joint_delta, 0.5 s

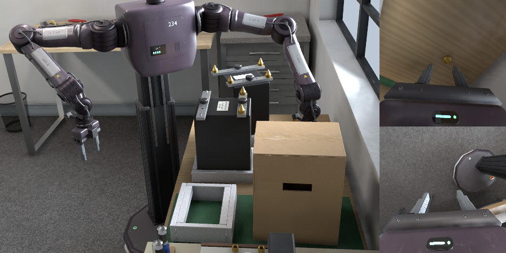R joints 79 113 -121 137 -55 -25 -115, 179 -368 891, 0 0 -100, -63 77 0, 70. L joints 74 59 -119 69 -46 6 -78, 441 467 775, 0 -1 -100, 4 100 -1, 50. Torso joints 810. Base. Camera 1831 -561 1790, -84 31 -45, 38 92 -7

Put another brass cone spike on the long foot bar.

L466479508456524513525500
